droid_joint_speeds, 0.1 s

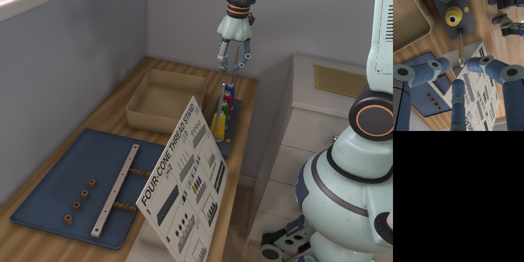R joints 21 5 111 2 59 -151, 379 -143 336, 0 -1 -100, -63 78 0, 26, tips 0 -21 147, 18 10 146, -18 10 146. Torso joints 305. Base. Camera 291 730 751, 14 -78 -61, -96 -25 10

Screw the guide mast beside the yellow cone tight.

[-0.16, 0.00, 0.14, -0.05, -0.16, -0.56, 0.82, 0.000, 0.000, 0.000, 0.000, 0.000, 0.000, 0.000, 0.000, 0.000, 0.000, 0.000, 0.000, 0.00]
